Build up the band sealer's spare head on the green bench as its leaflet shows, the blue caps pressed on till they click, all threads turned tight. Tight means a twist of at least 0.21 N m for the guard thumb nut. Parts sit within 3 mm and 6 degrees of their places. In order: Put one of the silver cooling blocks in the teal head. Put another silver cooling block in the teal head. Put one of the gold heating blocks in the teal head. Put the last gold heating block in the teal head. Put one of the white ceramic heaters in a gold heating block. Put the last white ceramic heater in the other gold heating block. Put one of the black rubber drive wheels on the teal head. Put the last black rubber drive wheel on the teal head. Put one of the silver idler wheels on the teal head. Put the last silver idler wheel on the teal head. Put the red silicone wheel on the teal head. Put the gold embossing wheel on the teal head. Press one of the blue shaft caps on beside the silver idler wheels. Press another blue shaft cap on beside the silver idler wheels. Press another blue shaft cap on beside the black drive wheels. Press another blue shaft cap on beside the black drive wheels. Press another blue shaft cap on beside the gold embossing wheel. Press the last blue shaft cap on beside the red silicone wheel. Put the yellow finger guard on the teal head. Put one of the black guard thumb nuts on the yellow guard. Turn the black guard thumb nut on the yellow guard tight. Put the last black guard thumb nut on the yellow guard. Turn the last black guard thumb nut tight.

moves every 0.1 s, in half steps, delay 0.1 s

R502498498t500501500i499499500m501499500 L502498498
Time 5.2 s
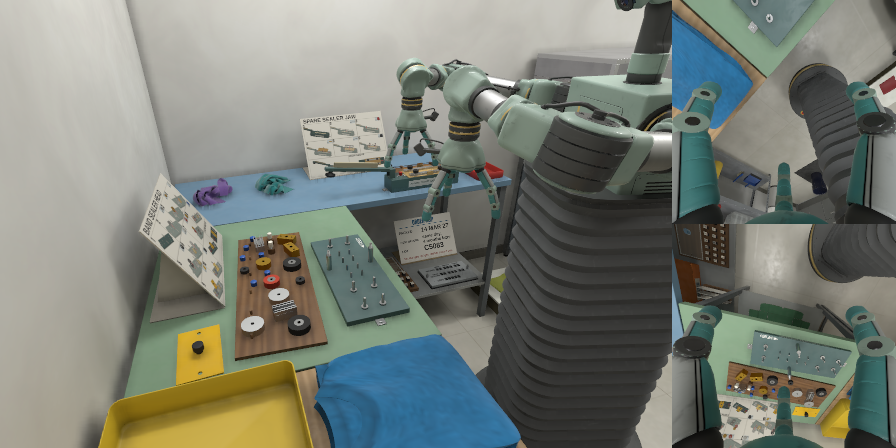C527 R551594537500600500499500400142t500418647i571541647m429541647e596545590 L560591441500600500500500600142t500582647i571459647m429459647e579541374

Rt500502499i497498500m503498500
Ri485492505m515492505
Rt500503500i485492505m515492505
Rt500505501i485492504m515492504
R504496500i485491503m515491503
Ri485491502m515491502
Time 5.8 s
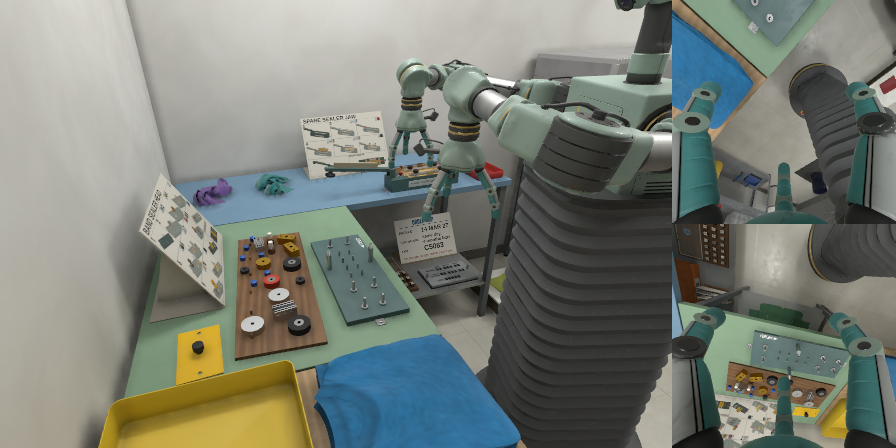C527 R551594537500600500499500400119t500423647i555532651m445532651e596545590 L560591441500600500500500600142t500582647i571459647m429459647e579541374

Ri485491501m515491501
Ri485491500m515491500 L504498500
Ri485491499m515491499
Ri486492498m514492498
Rt500498500i486492498m514492498
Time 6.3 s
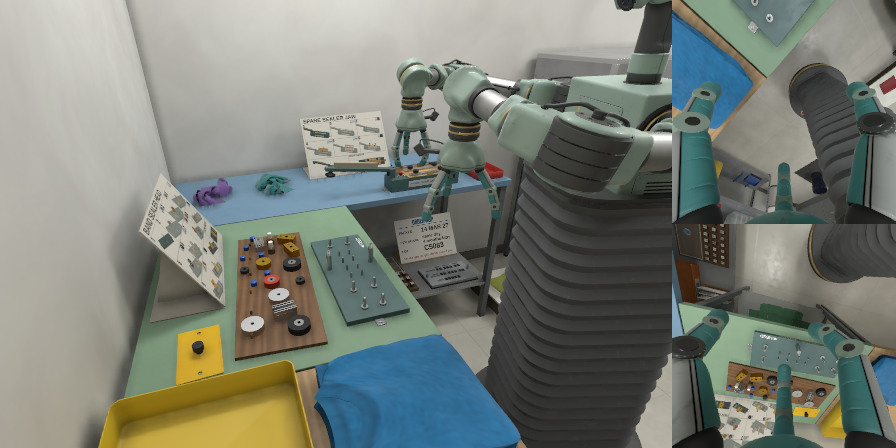C527 R551594537500600500499500400084t500425647i533519652m467519652e596545590 L560591441500600500500500600142t500582647i571459647m429459647e579541374

Rt500497500i488493498m512493498
Rt500497499i489494498m511494498
Ri489494497m511494497
Ri489494497m511494497
Ri490494497m510494497
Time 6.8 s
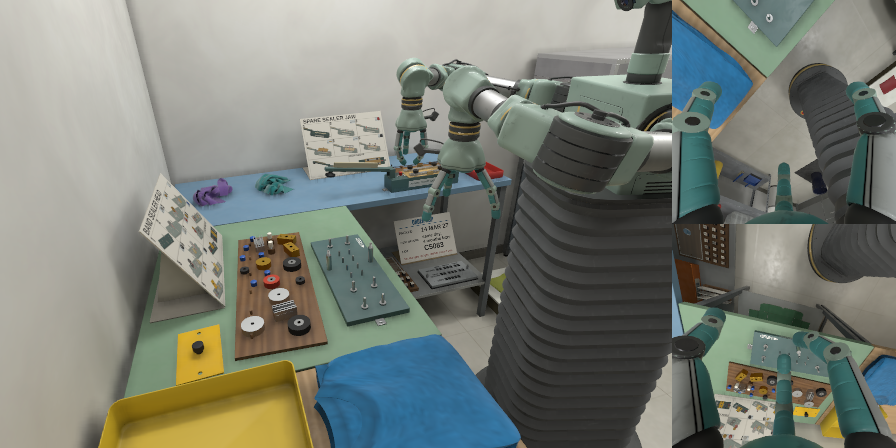C527 R551594537500600500499500400060t500422646i516509649m484509649e596545590 L560591441500600500500500600142t500582647i571459647m429459647e579541374

hold
R504496496i496497499m504497499
hold
hold
R504496498
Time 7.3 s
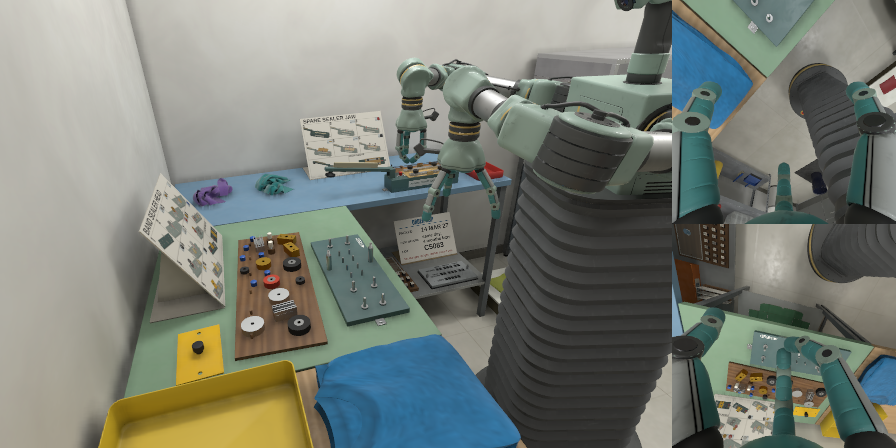C527 R551594537500600500499500400048t500422646i508504647m492504647e596545590 L560591441500600500500500600142t500582647i571459647m429459647e579541374

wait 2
R504494500 L502496498
R504484500e496488496 L502486498e498490502
R504468500e496472496 L502468498e498472502
R502450498e496452496 L502448500e498452502
R502440498e496442496 L504440500e498442502
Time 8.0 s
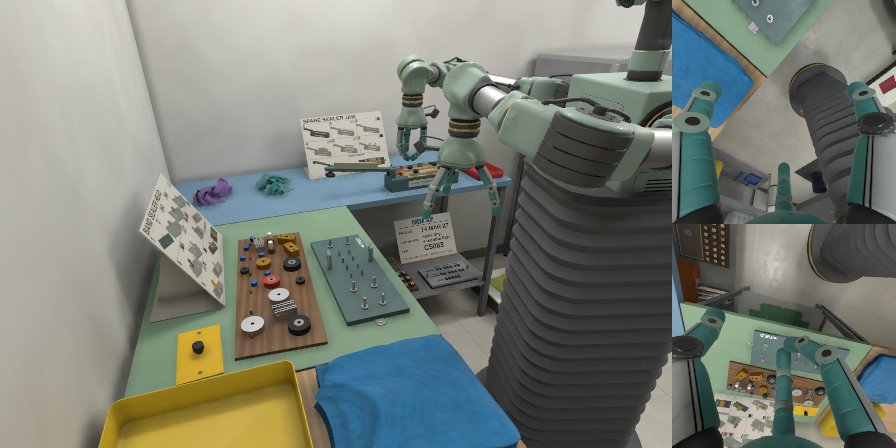C527 R551591537500600500499500400047t500422646i508504647m492504647e596543590 L560588441500600500500500600142t500582647i571459647m429459647e579539374

R502440498e496442496 L504440500e498444502
R504452498e496454496 L504452498e498454502
R502470498
hold
hold
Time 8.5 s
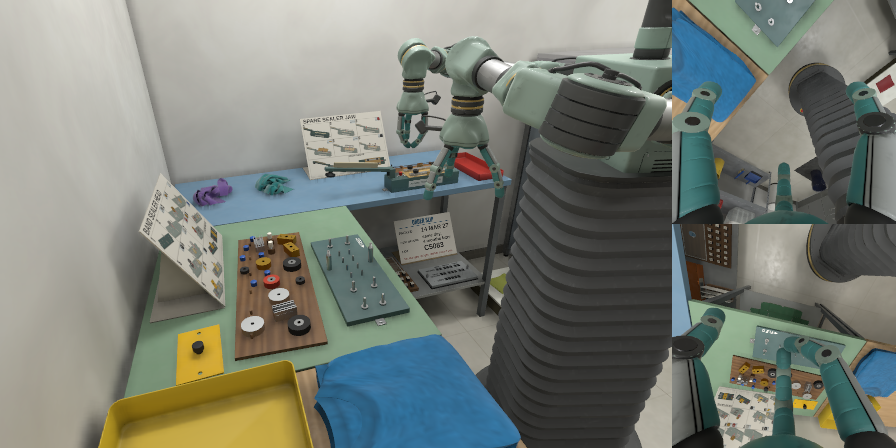C527 R551582537500600500499500400047t500422646i508504647m492504647e596533590 L560579441500600500500500600142t500582647i571459647m429459647e579529374

hold
hold
hold
hold
B503499506
B507496516
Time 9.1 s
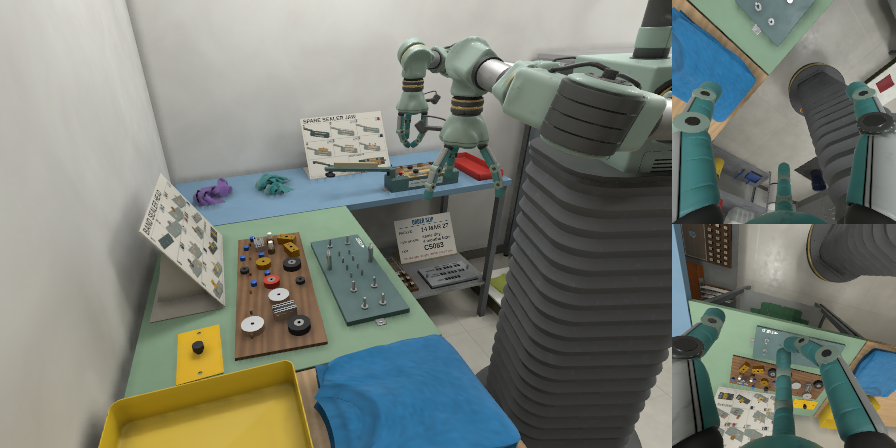C527 R551582537500600500499500400047t500422646i508504647m492504647e596532590 L560579441500600500500500600142t500582647i571459647m429459647e579529374

B512494527
R498500500 B517492538
B522490549
B526488558
B530486565
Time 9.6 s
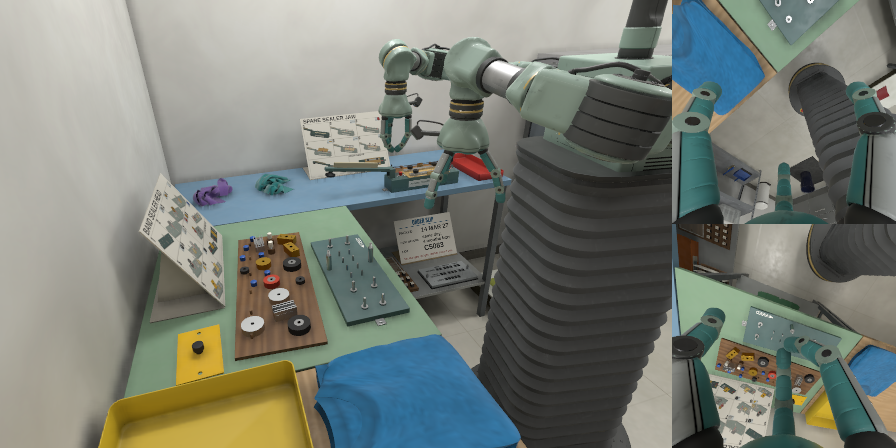C527 R537582527500600500510500401047t500422646i508504647m492504647e576532585 L557579432500600500489500599142t500582647i571459647m429459647e583529368

B533485571
B535485576
B536485579
B536484581
B536484580
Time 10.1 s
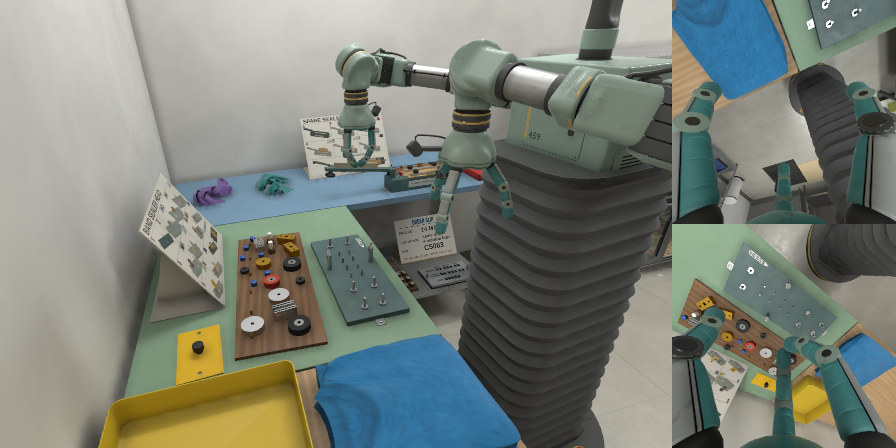C527 R506582493500600500539500408047t500422646i508504647m492504647e532532563 L553579409500600500461500592142t500582647i571459647m429459647e595529356

B536484578
B534485574
B531486569
B528488561
B524489553
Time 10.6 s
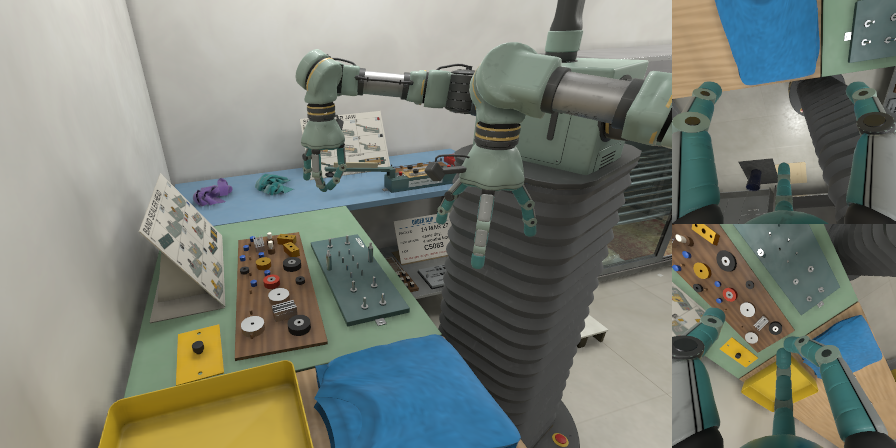C527 R488582455500600500562500422047t500422646i508504647m492504647e493532528 L555579386500600500437500578142t500582647i571459647m429459647e612529347

B519491543
B514493533
B510495522
B505498511
hold
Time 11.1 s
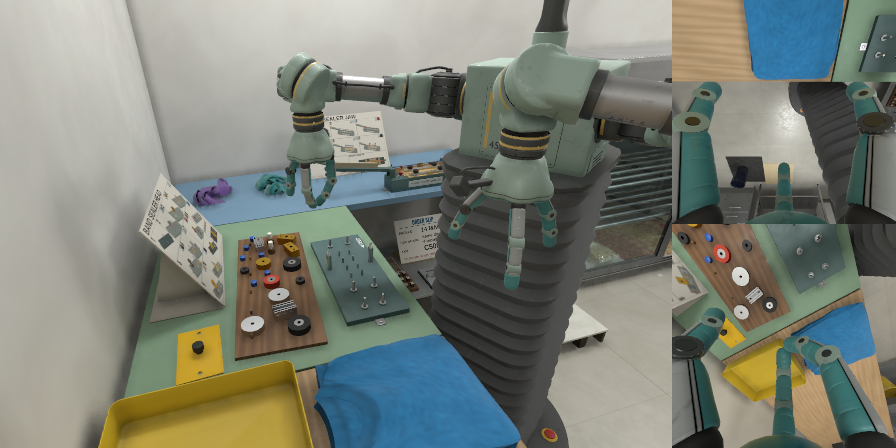C527 R484582436500600500572500430047t500422646i508504647m492504647e477532506 L559579376500600500428500569142t500582647i571459647m429459647e621529344

hold
R500512504
R494532506500498500500
R483570513500486500500
R473604518500470500500
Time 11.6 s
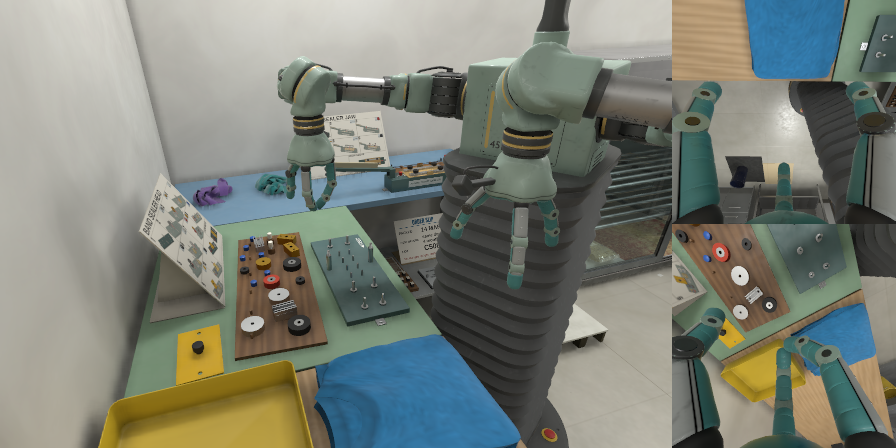C527 R484583436500600500572500431047t500422646i508504647m492504647e476533505 L560578376500600500428500569142t500582647i571459647m429459647e622529343

R467638526500448500500
R462660532500432500500
R462674536500418500500
R460678536498414502500
R460680534498412502500
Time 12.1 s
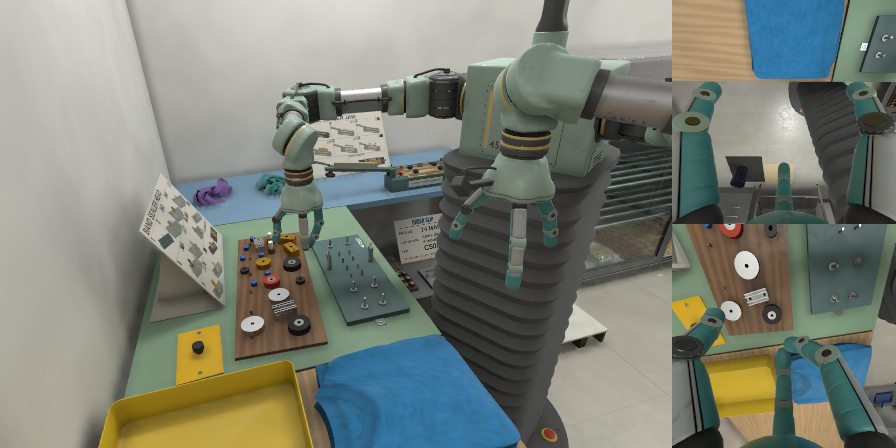C527 R476614441501600500594500465047t500422646i508504647m492504647e476546511 L560579376500600500428500569142t500582647i571459647m429459647e621529343

R462674532498412502500
R468658528498412502500
R473634524498418502500
R483598517500434502500
R491566511500456502500
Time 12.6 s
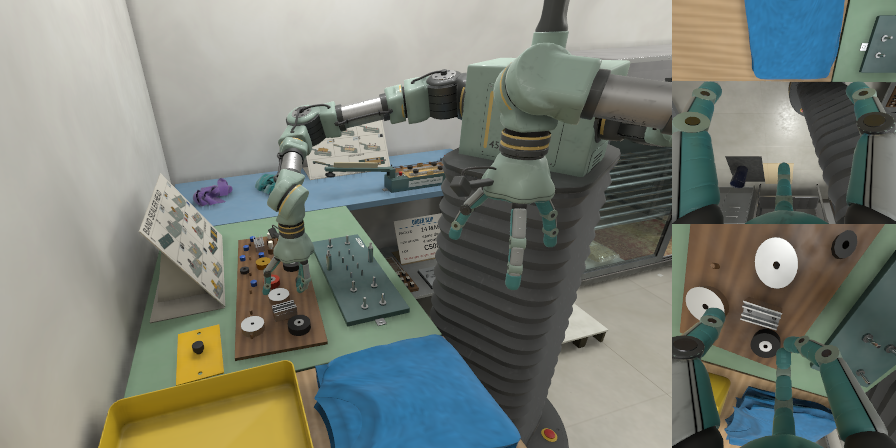C527 R469644446500600500598500518047t500422646i508504647m492504647e477560512 L559579376500600500428500569142t500582647i571459647m429459647e621529343

R498538506500476500500
R502522502
R502510500
R502506500
hold
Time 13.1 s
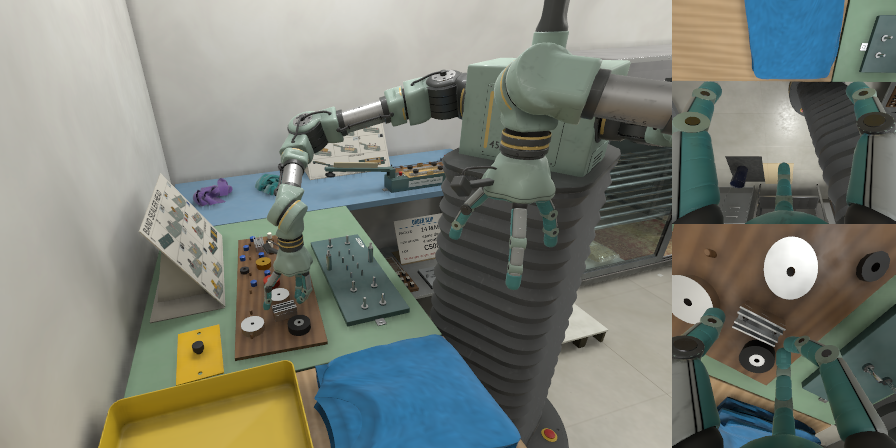C527 R467654447500600500593500537047t500422646i508504647m492504647e478565511 L560579376500600500428500569142t500582647i571459647m429459647e621529343

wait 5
R502496498
hold
hold
hold
hold
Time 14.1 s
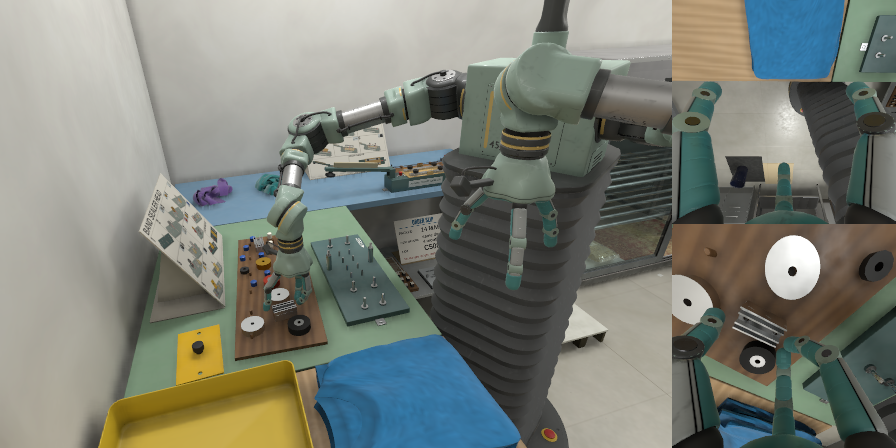C527 R467654447500600500593500537047t500422646i508504647m492504647e478565510 L560579376500600500428500569142t500582647i571459647m429459647e621529343

R504512502
R504528502500500502500
R504534504
R502530502
R502518502
hold
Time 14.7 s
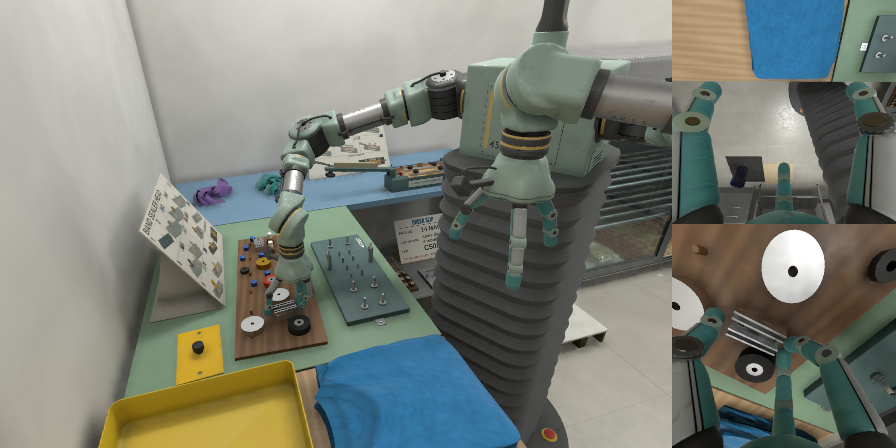C527 R467659447500600500593500537047t500422646i508504647m492504647e479568510 L560579376500600500428500569142t500582647i571459647m429459647e621529343

hold
hold
hold
Rt500513502
hold
Rt500513502
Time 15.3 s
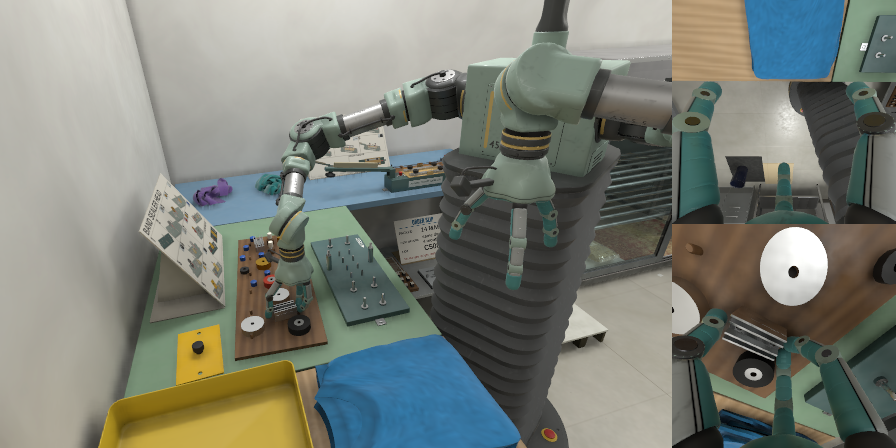C527 R467660447500600500593500537046t500424647i508504647m492504647e479569509 L560579376500600500428500569142t500582647i571459647m429459647e621529343

Rt500512500
Rt500513500i499500499m501500499
Rt500514500i498499498m502499498
Rt500516499i498496497m502496497
Rt500518499i497493496m503492496
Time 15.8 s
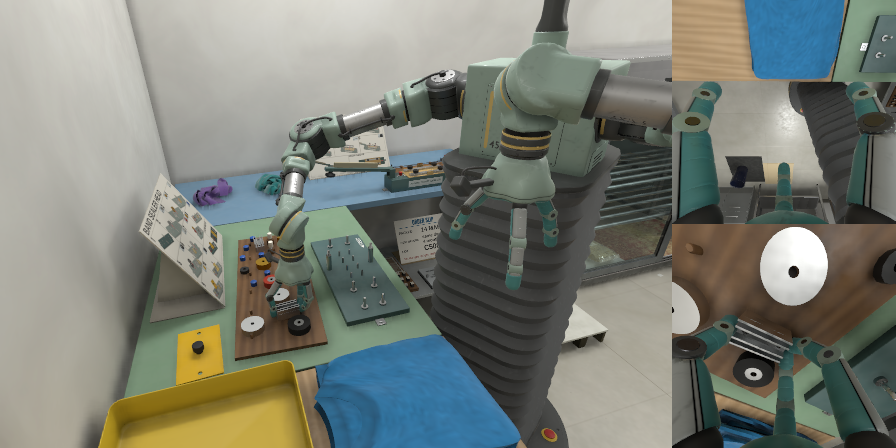C527 R467660447500600500593500537039t500438647i507508647m493508647e479569509 L560579376500600500428500569142t500582647i571459647m429459647e621529343

Rt500520499i497489496m503488496
Rt500523498i496485495m504485495
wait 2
R506484504t500511500i499493500m501493500
R513470509t500516499i499490499m501490499
R530456526500514500500t500522499i498487498m501486498
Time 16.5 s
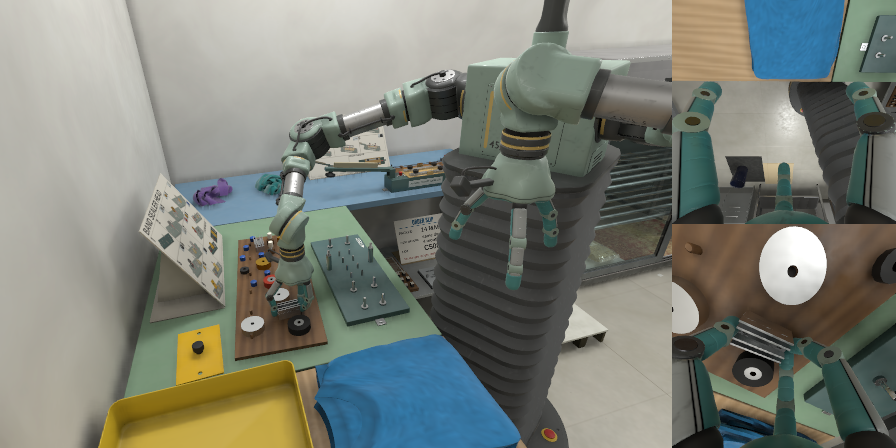C527 R467660447500600500593500537039t500439646i507508647m493508647e479568509 L560579376500600500428500569142t500582647i571459647m429459647e621529343

R551450545500532500500t500524498i496485495m504485495e497470554
R576448568500566500500t500525498i495485493m505485493e502474576
R593452585500596500500i497486494m504485494
R606458596500620500500
R610466600500630500500
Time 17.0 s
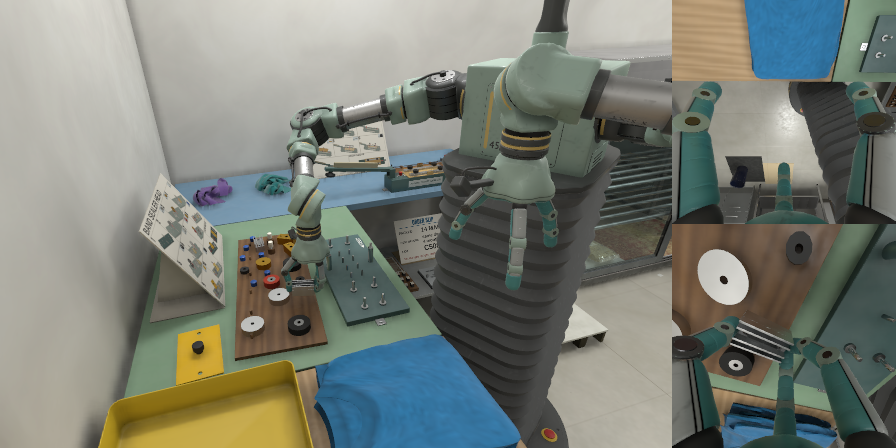C527 R479651459500600500600500501038t500440646i507508648m493508648e479564521 L560579376500600500428500569142t500582647i571459647m429459647e621529343

R608476596500634500500
R599486589500636498500
R584500575500634498500
R570512560500626498500e523510547
R548518541500600500500
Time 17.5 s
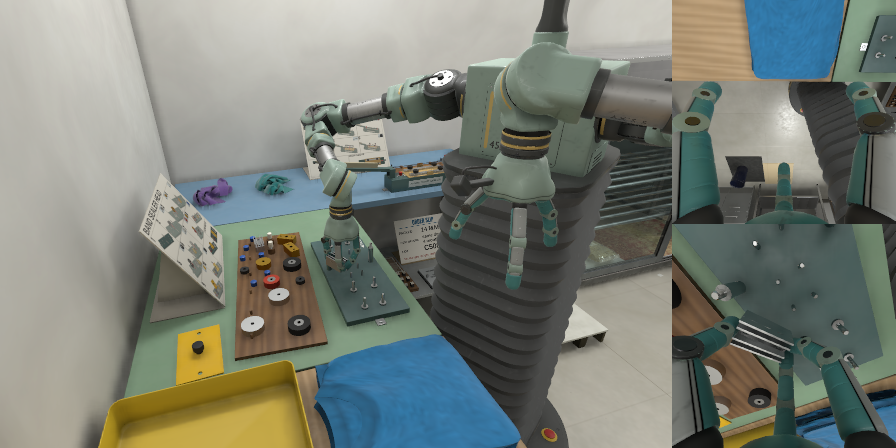C527 R498648476500600500562500422038t500440646i507508648m493508648e485564540 L560578376500600500428500569142t500582647i571459647m429459647e621529344

R529520524500570500500
R515518511
R506514504
R504510500
R504506500
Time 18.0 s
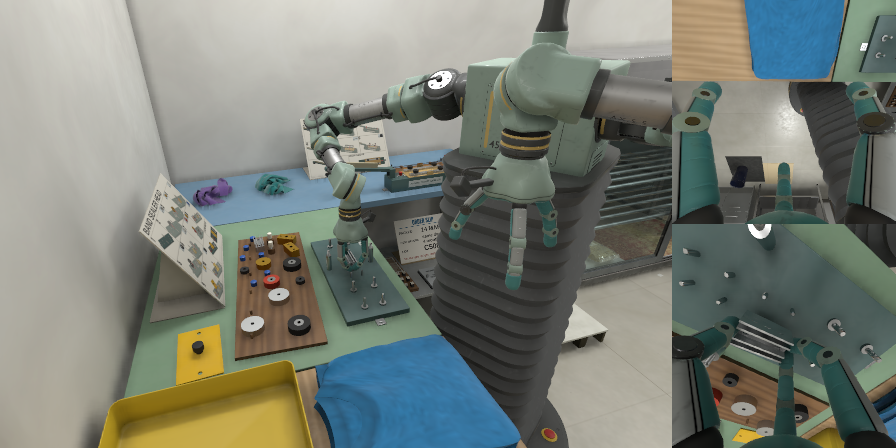C527 R503652481500600499528499404038t500440646i507508648m493508648e487566544 L559579376500600500428500569142t500582647i571459647m429459647e621529343

hold
hold
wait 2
R502498500500502500500
R502500500500506500500
R500502500
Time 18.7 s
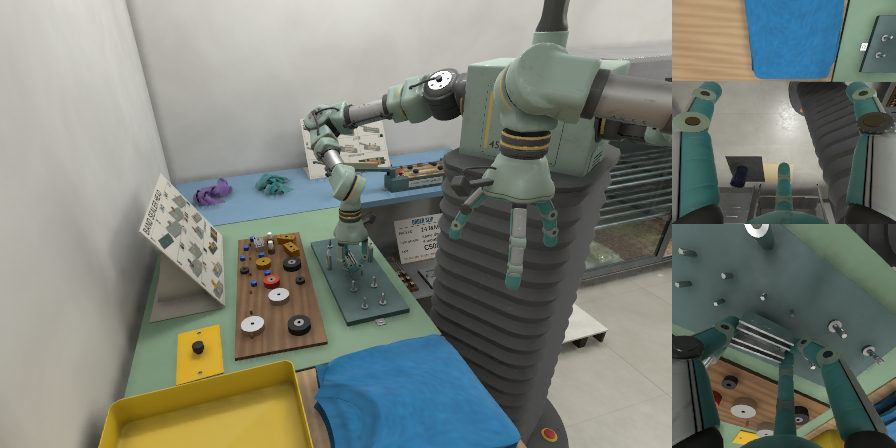C527 R503653481500600500528499404038t500440646i507508648m493508648e487567544 L560579376500600500428500569142t500582647i571459647m429459647e621529343

R502504500
R502506500
R502508500
R502508500
R502510500
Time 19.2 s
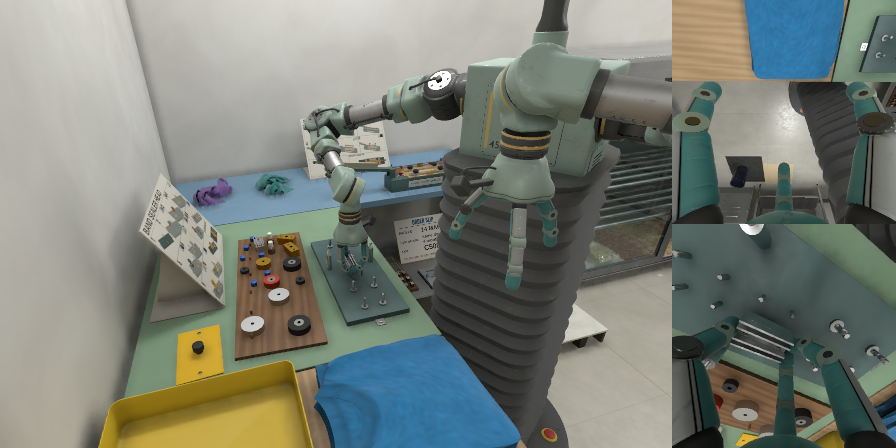C527 R503655481500600499525499403038t500440646i507508648m493508648e487568544 L560579376500600500428500569142t500582647i571459647m429459647e621529343

R504512502
R504512502
R504512502
R502512500
R502510500
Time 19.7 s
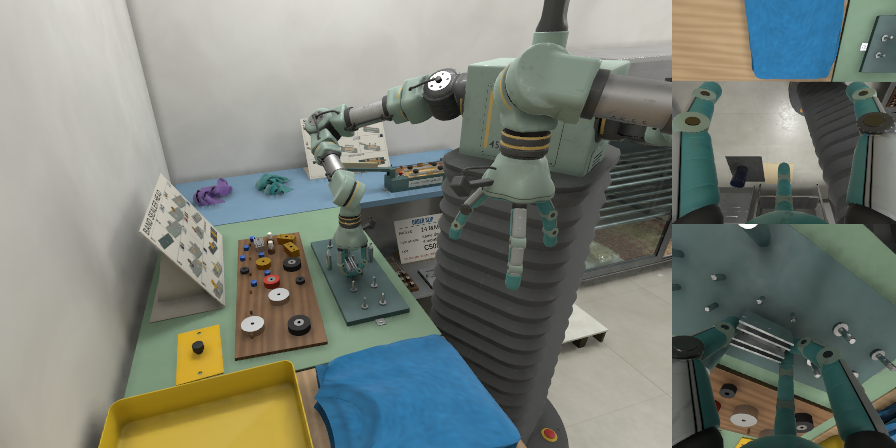C527 R503658481500600499525499403038t500440646i507508648m493508648e488569543 L560579376500600500428500569142t500582647i571459647m429459647e621529343

hold
hold
hold
hold
Rt500490500i506503500m494503500
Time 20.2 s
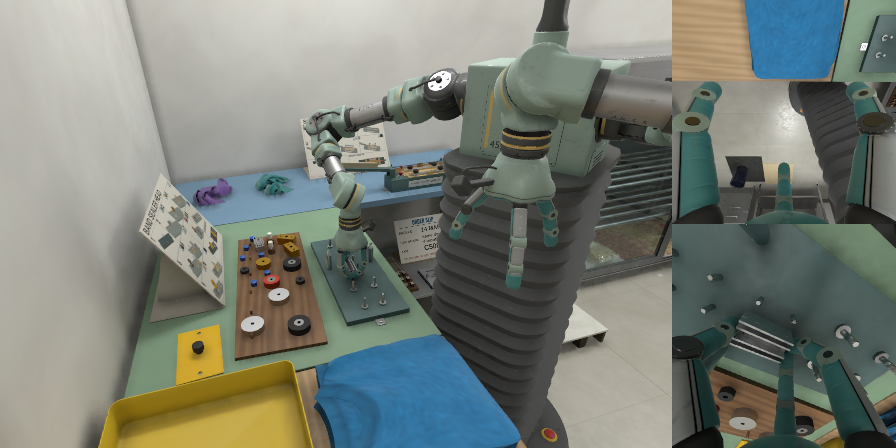C527 R503659480500600499525499403038t500439646i507507648m493507648e488570543 L560579376500600500428500569142t500582647i571459647m429459647e621529343

hold
Rt500488499i506504500
Rt500489498i506504499m494504499
R504498502t500494500i506503500m494503500
Ri505501500m495501500
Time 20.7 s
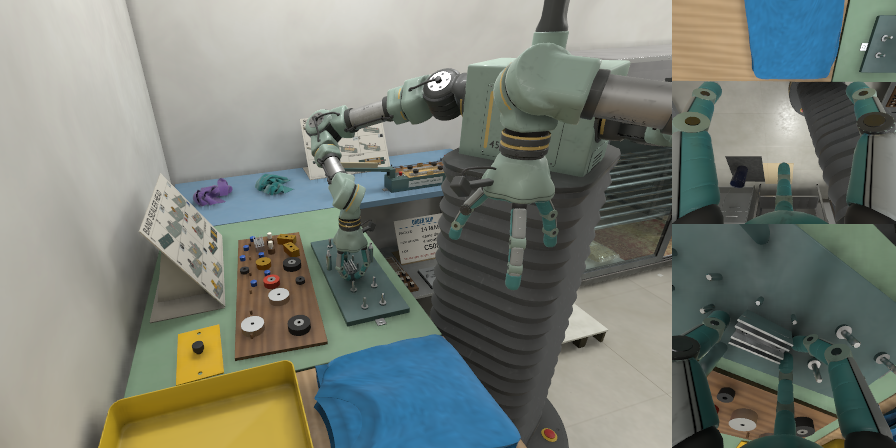C527 R503659480500600499525499403055t500427645i513511647m487510648e488570543 L559579376500600500428500569142t500582647i571459647m429459647e621529343

Rt500499501i503499500
Rt500497501m498499500
R502496500m499499499
Rt500498500
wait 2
R502484500i501500500
R502468502
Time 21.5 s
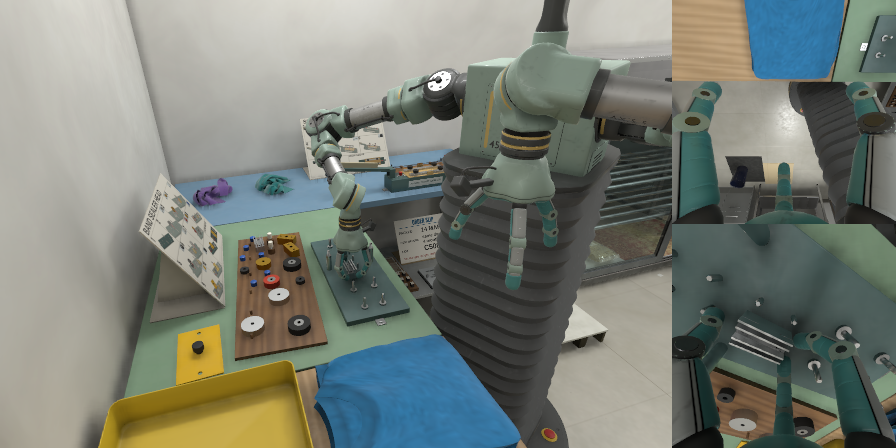C527 R503659481500600500525499403064t500421646i517511647m482511646e488570543 L560579376500600500428500569142t500582647i571459647m429459647e621529343

R498440504
R492420506502494500500
R477416519502480500500
R456422537502460500500
R431438558500434500500
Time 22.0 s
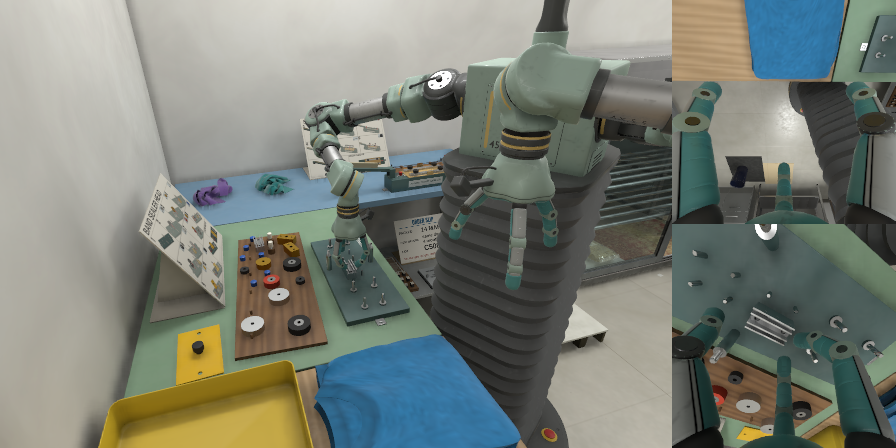C527 R501649482500600500529500404064t500421646i518511647m482511646e488564546 L560579376500600500428500569142t500582647i571459647m429459647e621529343

R410452573500412500500
R398466582500396500500
R395476584500388498500
R395482584500384498500
R396486582500382500500
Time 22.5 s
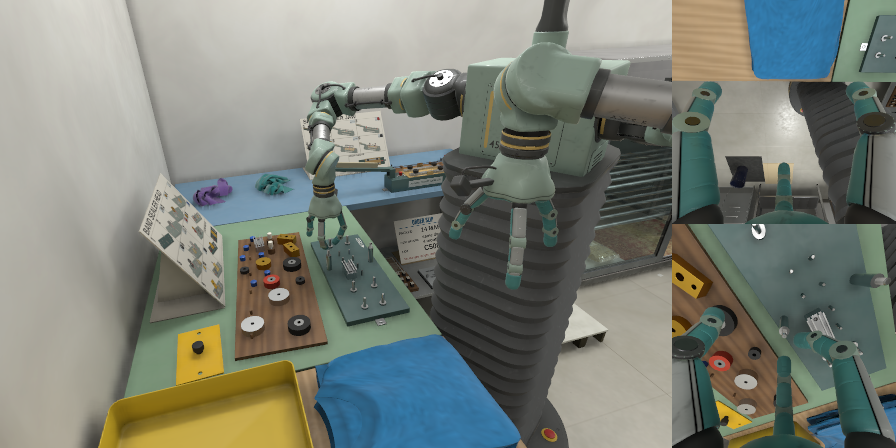C527 R484640495501600500576500435064t500421646i518511647m482510646e493552558 L560578376500600500428500569142t500582647i571459647m429459647e621529343

R396490582498384500500
R398492582498384502500
R398494582500386500500
R400496582500386502500
R400498580500388502500
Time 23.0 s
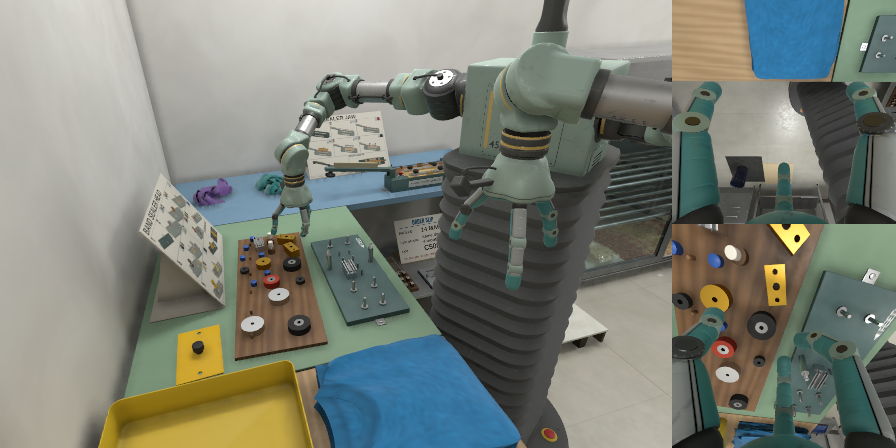C527 R465638510501600500600499500064t500421646i518511647m482510646e497547564 L560579376500600500428500569142t500582647i571459647m429459647e621529343

R402502580500388502500
R400504580500388500500
R402506578500388500500
R404508576500388500500
R412514571498390500500e469530454
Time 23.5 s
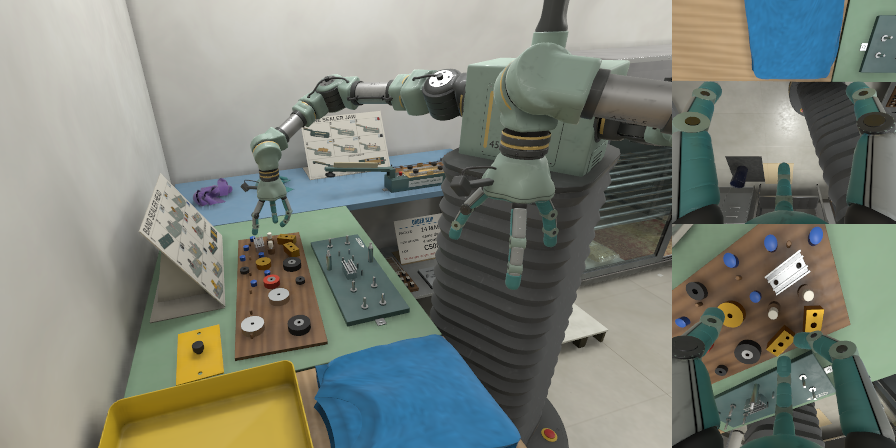C527 R442639527501600501567499574064t500421646i518511647m482510646e495548562 L560579376500600500428500569142t500582647i571459647m429459647e622529343

R422524567498390502500e469534448
R431532556498392502500e466540438
R450544541500404502500
R469550526500418502500
R487546515502442502500
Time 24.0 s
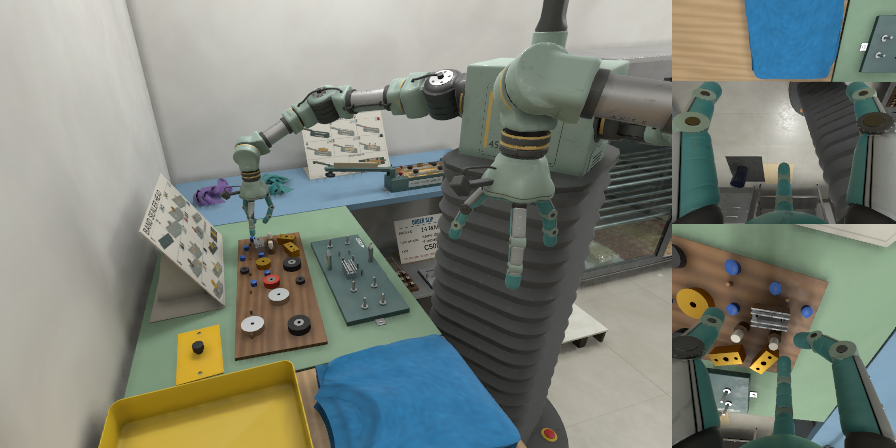C527 R427645539501600500500500600064t500421646i518511647m482510646e489555552 L559579376500600500428500569142t500582647i571459647m429459647e622529343

R496534508500464502500
R502522502500482502500
R504514502
R504508500
R504506500
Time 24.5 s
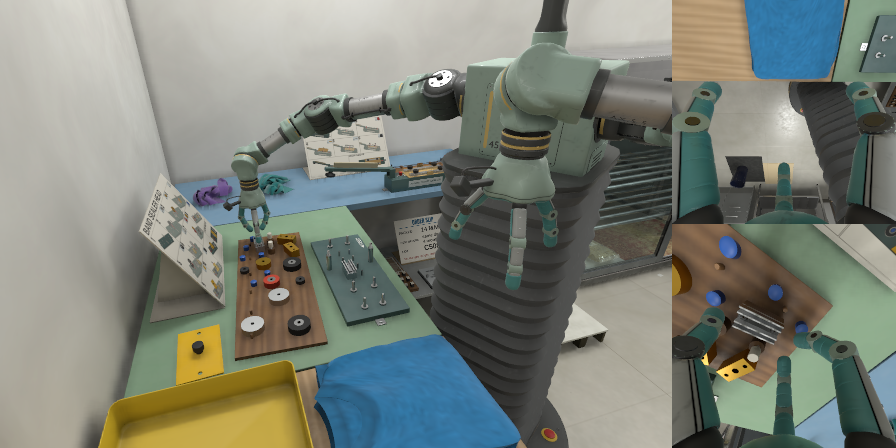C527 R424652541500600500474500597064t500421646i518511647m482510646e487561547 L560579376500600500428500569142t500582647i571459647m429459647e622529343

hold
hold
hold
hold
Ri494496501m506496501
hold
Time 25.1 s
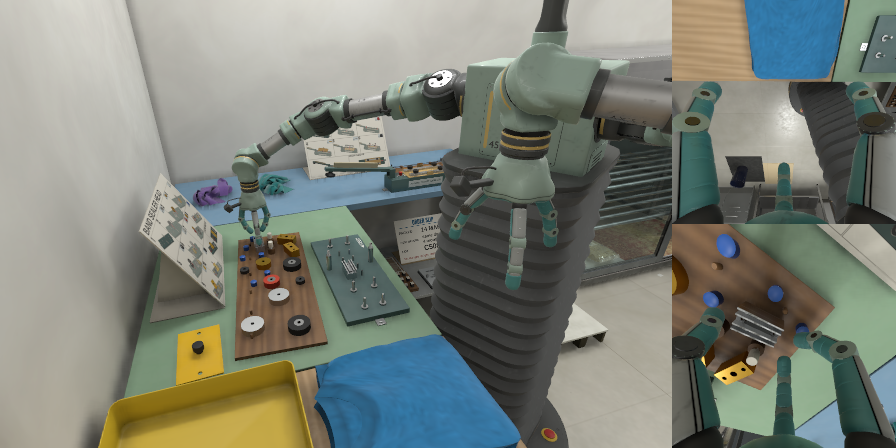C527 R424654541500600500473500596064t500421646i518511647m482510646e487562547 L560579376500600500428500569142t500582647i571459647m429459647e622529343

hold
Ri493496499m507496499
Ri493496499m506497499
hold
hold
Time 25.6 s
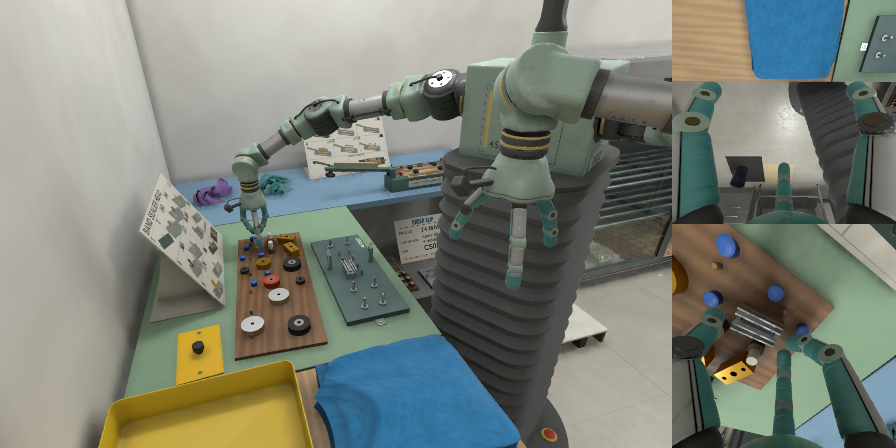C527 R424654541500600500473500596050t500421646i509505647m491505647e487562547 L560579376500600500428500569142t500582647i571459647m429459647e622529343

hold
hold
R504510498500498500500
R504524498500496500500
R504532498
R504528498
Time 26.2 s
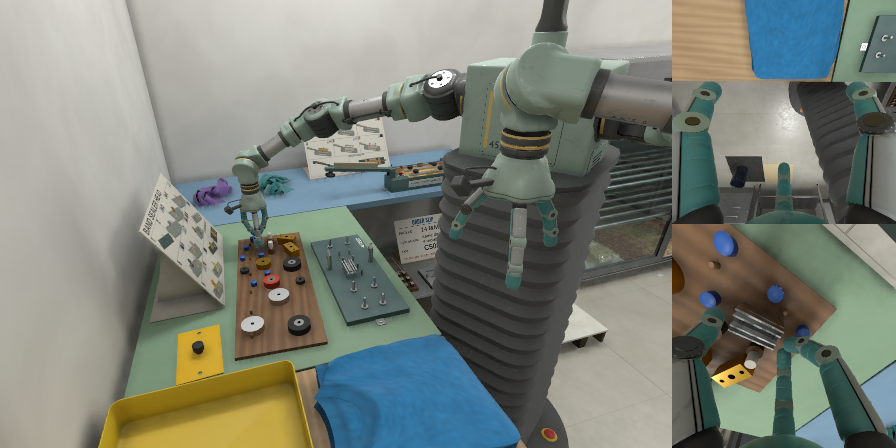C527 R424656541500600500472500596048t500421646i507504647m492504647e487563545 L560579376500600500428500569142t500582647i571459647m429459647e622529343

R504518500
hold
hold
hold
hold
Rt500513502
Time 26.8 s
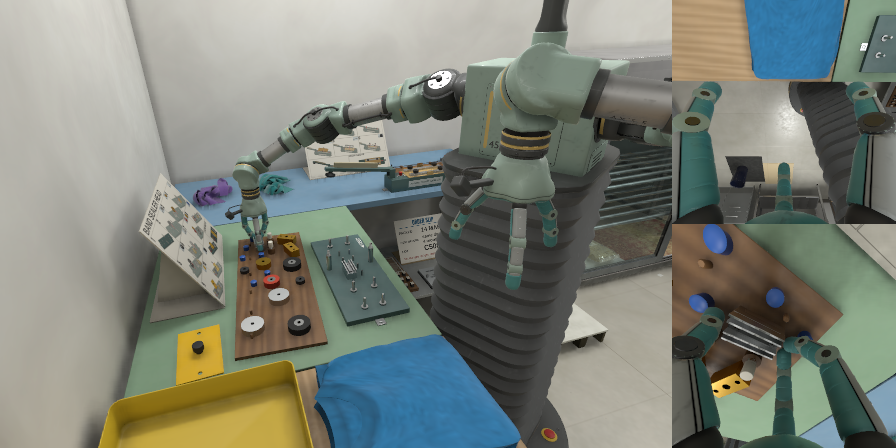C527 R424660541500600500472500596048t500421646i507504647m492504647e487567543 L560579376500600500428500569142t500582647i571459647m429459647e622529343

hold
Rt500512502
Rt500512500
Rt500513500
Rt500513500i500499499m501499500
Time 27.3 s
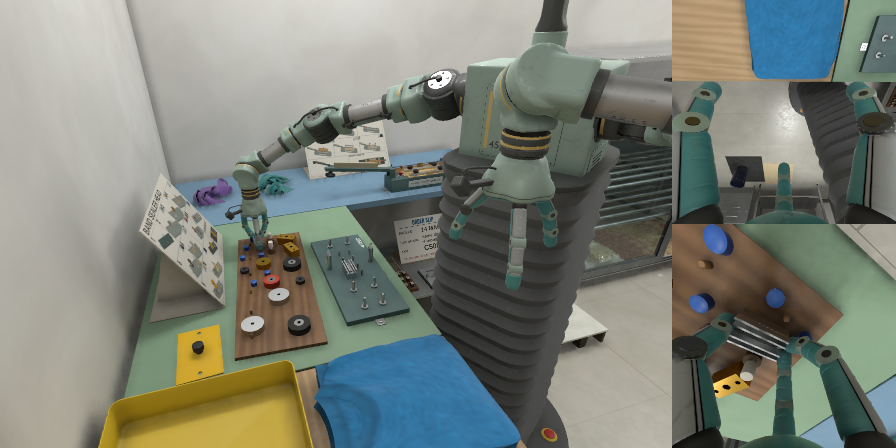C527 R424660541500600500472500596040t500435648i507505647m492505647e487567543 L560579376500600500428500569142t500582647i571459647m429459647e622529343

Rt500515499i499497498m502496499
Rt500517499i499494497m503493498
Rt500518499i499491496m503489497
Rt500521498i498487495m503486495
hold
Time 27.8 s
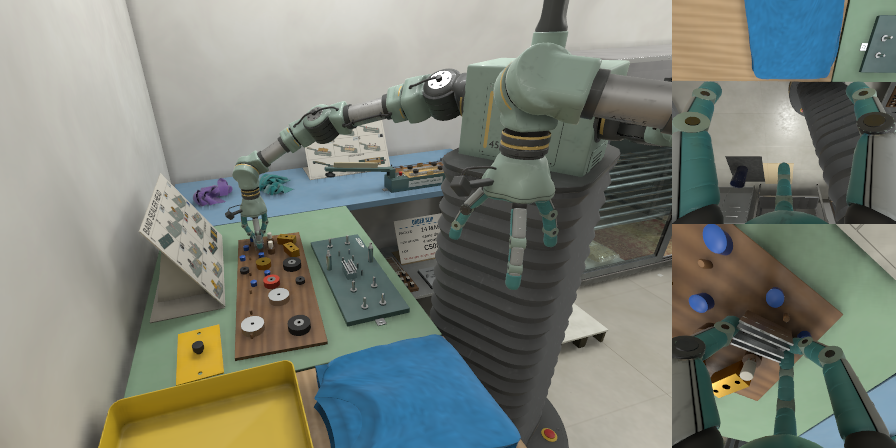C527 R424660541500600500472500596039t500439647i508508647m493508648e487567543 L560579376500600500428500569142t500582647i571459647m429459647e622529343

hold
hold
hold
R506494498
hold
R504494498
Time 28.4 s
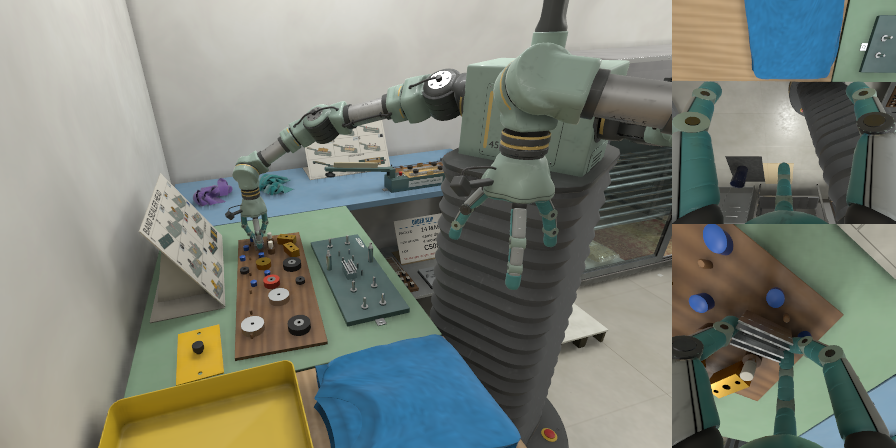C527 R424660541500600500472500596038t500439646i508507647m494507647e487567543 L560579376500600500428500569142t500582647i571459647m429459647e622529343

hold
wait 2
R506480498
R506462498500498500500
R514436495500490500500
R523420489500480500500
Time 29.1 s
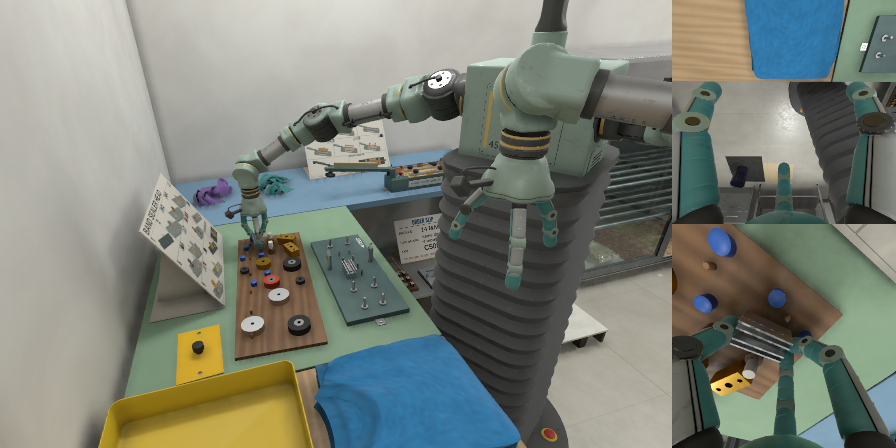C527 R424659540500600500472500596038t500439646i508507647m494507647e487565544 L559579376500600500428500569142t500582647i571459647m429459647e622529343

R550418471500460500500
R576426454500438500500
R602442434500412500500
R620456423500390500500
R631470412498376500500
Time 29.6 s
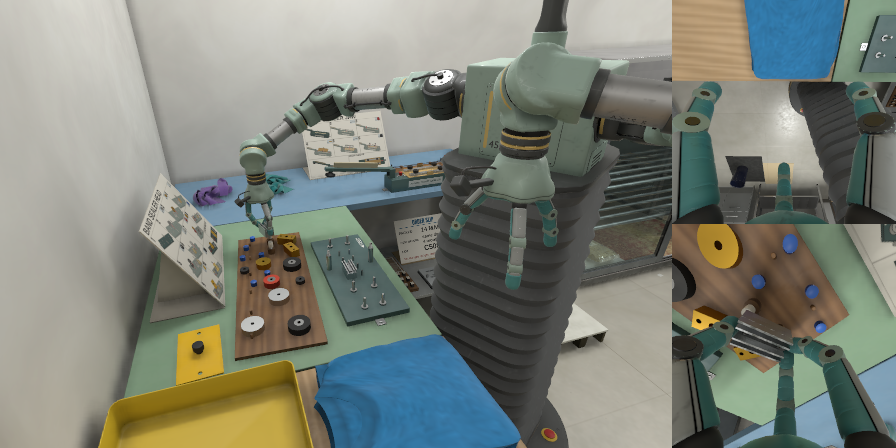C527 R432645536500600501450499586038t500439646i508507647m494507647e492552558 L560579376500600500428500569142t500582647i571459647m429459647e622529343

R637478410498370498500t500512501i498495500m499494499
R641486408500368498500t500519501i496492500m498491499
R641488408500366498500t500522500i498490500m498488498
R641492408500366498500t500524498i497487497m501487496
R641494410500366498500t500525498i496485495m504485494
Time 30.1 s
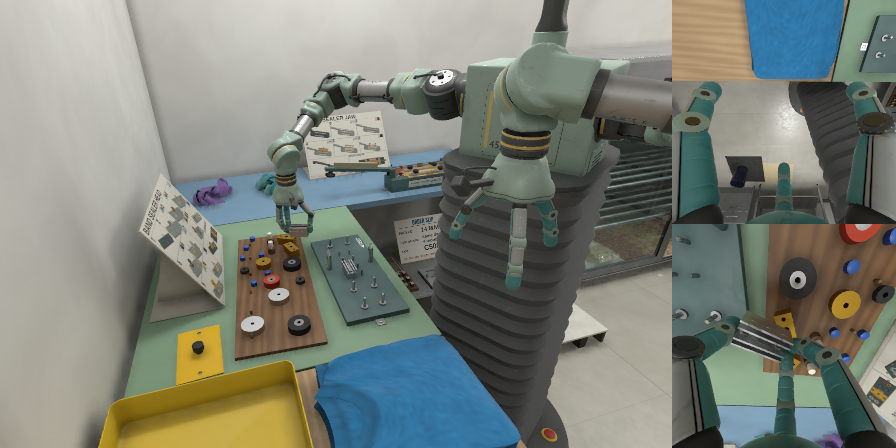C527 R460641517499600501401499510039t500440647i507508649m492508648e498546565 L560579376500600500428500569142t500582647i571459647m429459647e622529343

R641496410500368498500i498486495m505485493
R641498410500368498500
R639502410500368498500
R635506412500370498500e456544434
R612506428500392498500e460544432
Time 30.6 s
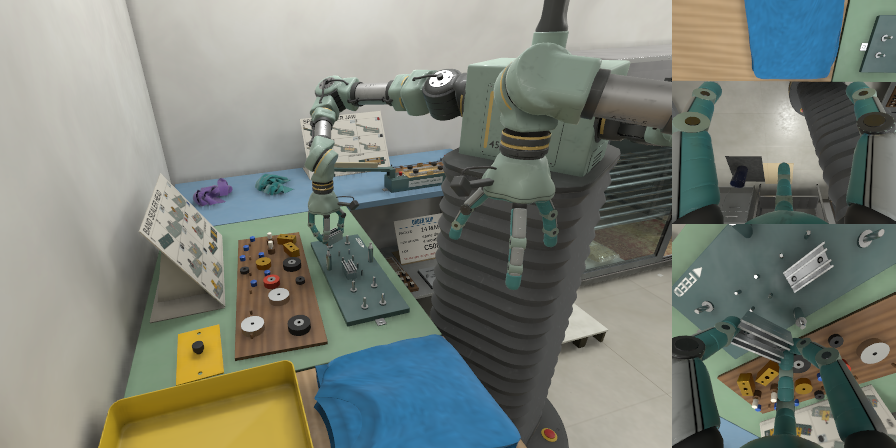C527 R485641501499600501425500433038t500440646i507508649m492508647e494550561 L560579376500600500428500569142t500582647i571459647m429459647e621529343

R583506445498418498500e464526438
R560506463500440500500e465506442
R548506471500450500500e462488438
R543506476500452500500e462480430
R541512476500450500500e459474416
